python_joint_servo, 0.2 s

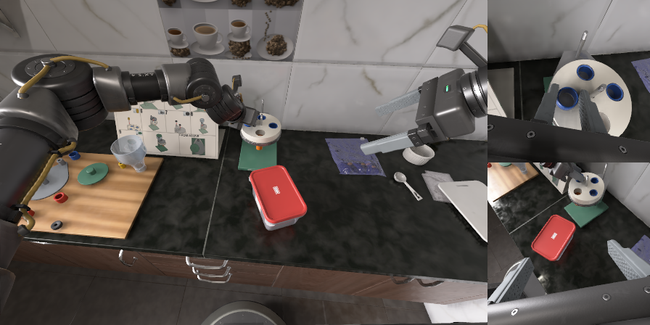R joints 111 67 -67 138 -74 19 -64, 427 -260 368, 41 49 -77, 83 -55 9, 110. L joints 95 10 -100 85 -48 -28 -49, 693 -26 195, 65 -33 -68, -46 -89 0, 30. Torso joints 767. Base. Camera 129 -1 610, 66 -1 -75, -1 -100 0
right.servo_j([1.945, 1.170, -1.174, 2.407, -1.292, 0.337, -1.120])
right.gripper.move(0.110)
left.servo_j([1.663, 0.174, -1.741, 1.482, -0.836, -0.489, -0.857])
left.gripper.move(0.030)
torso.move(0.767)
base.move(0.000, 0.000, 0.000)

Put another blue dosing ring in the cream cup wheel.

right.servo_j([1.946, 1.169, -1.174, 2.408, -1.293, 0.336, -1.118])
left.servo_j([1.653, 0.176, -1.746, 1.484, -0.827, -0.497, -0.862])
left.gripper.move(0.000)
